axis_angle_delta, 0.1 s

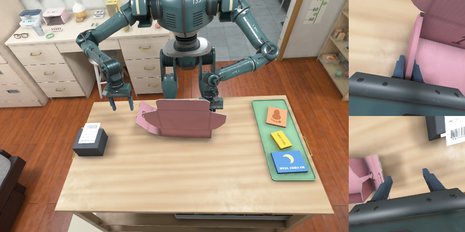R 488 -301 128, 21 0 -98, -1 -100 0, 75. L 510 113 26, 54 -2 -84, -5 -100 -1, 14. Base. Camera 1147 34 867, -63 -9 -77, -4 100 -9

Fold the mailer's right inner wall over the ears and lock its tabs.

right position: 0.3 1.5 -3.0; rotation: -0.15 -0.08 -0.99 1.3
left position: 0.1 0.1 -0.9; rotation: 0.38 -0.83 0.40 0.7
base: 0.0 0.0 0.0
